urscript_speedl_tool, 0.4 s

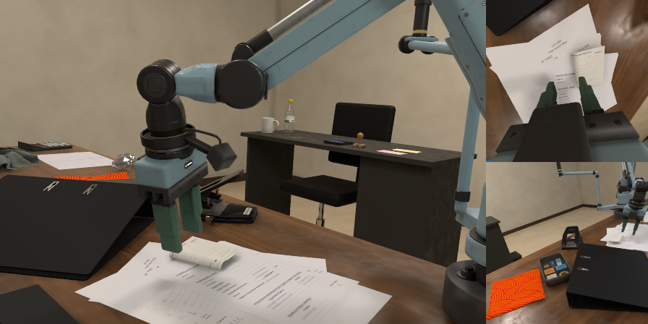R -77 203 572, 11 97 22, 42 -24 87, 42. Camera 265, 1 17 99, 100 -4 0

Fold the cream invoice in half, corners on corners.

speedl(in_tool([0.001, 0.015, -0.087, 0.52, 0.02, 0.00]), a=5)
rq_move(37)
